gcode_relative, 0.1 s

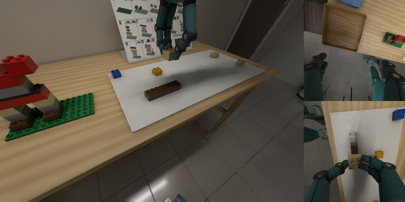R 346 -259 902, -1 0 -100, 98 -20 -1, 25, tips 0 -20 145, 12 22 146, -12 22 146. L 441 400 1124, 0 0 -100, 0 -100 0, 126, tips 0 75 145, 12 -74 147, -12 -74 147. Base. Head -39 46. Camera 169 -51 995, 54 -44 -72, -63 -78 0

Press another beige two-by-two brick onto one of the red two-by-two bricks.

T1 G91 G1 X8.8 Y22.0 Z5.1 A-0.1 B0.0 C-0.3 S10.2
